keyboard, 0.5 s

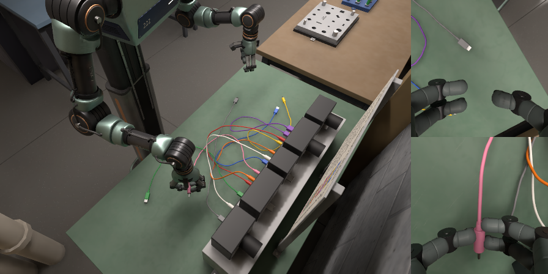R -72 872 383, 5 100 -3, 99 -4 10, 5, tips 0 -12 128, 12 9 130, -12 11 130. L 168 783 928, 0 100 0, -22 0 98, 26, tips 0 22 130, 12 -21 130, -12 -21 130. Base. Camera 954, -1 82 57, 100 2 0

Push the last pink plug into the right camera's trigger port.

R> d16 r70 s77 q32 j1 x5 L> x1
